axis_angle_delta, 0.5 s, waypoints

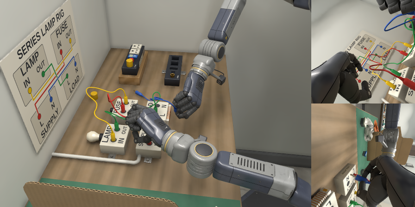R 506 -29 106, 72 23 -65, -30 95 0, 1, tips 18 34 106, 19 56 108, 7 45 63, -10 42 56, -22 42 51. L 624 86 141, 83 -20 -52, -33 58 -75, 15, tips 17 -26 106, 18 -68 108, 6 -43 74, -10 -40 66, -21 -39 59. Base. Camera 467 650 698, 11 -77 -63, -99 -14 -1

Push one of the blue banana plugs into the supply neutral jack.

right position: 8.0 4.2 -2.1; rotation: 0.30 -0.92 0.24 8.9; gripper: 0.0; thumb: 0.3 1.8 -1.0; index: 0.4 -1.7 -1.1; middle: 0.0 0.0 0.0; ring: 0.1 -0.1 0.0; little: 0.1 -0.1 0.1
left position: 0.0 -0.1 0.1; rotation: 0.88 -0.10 -0.46 0.8; gripper: 1.5; thumb: 0.0 0.0 0.0; middle: 0.0 0.0 0.0; ring: 0.0 -0.1 -0.1; little: 0.0 0.0 0.0
base: 0.0 0.0 0.0
